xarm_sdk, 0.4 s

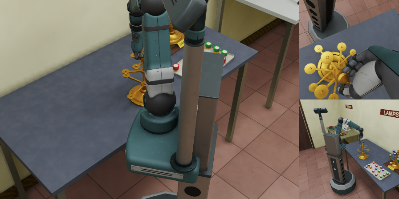R 212 -401 271, -14 -58 -80, 18 78 -60, 27, tips 16 25 124, 24 66 125, 6 68 125. Base. Camera -133 994 1240, 17 -73 -66, -97 -22 0
arm.set_servo_cartesian([212.2, -401.4, 270.6, -143.3, -0.2, 166.9])
arm.set_gripper_position(239)
arm.move_thumb(15.5, 24.8, 124.0)
arm.move_index(24.1, 65.6, 124.8)
arm.move_middle(5.9, 67.7, 125.3)
base.move(0.0, 0.0, 0.0)

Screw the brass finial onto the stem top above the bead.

arm.set_servo_cartesian([214.1, -404.9, 269.5, -143.0, -0.1, 110.9])
arm.set_gripper_position(104)
arm.move_thumb(15.5, 31.7, 122.6)
arm.move_index(23.8, 63.0, 124.2)
arm.move_middle(6.2, 63.3, 123.9)
